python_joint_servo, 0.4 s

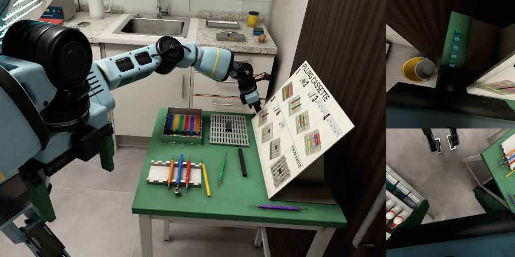R joints 143 11 -75 99 -62 105 -85, 365 9 294, 0 0 -100, 0 100 0, 110. L joints -29 104 15 42 -34 42 -31, 435 848 16, 46 21 -86, 43 -90 1, 11. Torso joints 391. Base. Camera 660 -203 629, -37 74 -56, 88 48 5
right.servo_j([2.500, 0.189, -1.301, 1.721, -1.075, 1.825, -1.485])
right.gripper.move(0.110)
left.servo_j([-0.509, 1.810, 0.267, 0.726, -0.597, 0.736, -0.544])
left.gripper.move(0.011)
torso.move(0.391)
base.move(0.000, 0.000, 0.000)

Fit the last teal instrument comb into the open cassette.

right.servo_j([2.500, 0.188, -1.301, 1.721, -1.075, 1.825, -1.485])
left.servo_j([-0.199, 1.786, 0.106, 0.792, -0.775, 0.800, -0.450])
left.gripper.move(0.000)
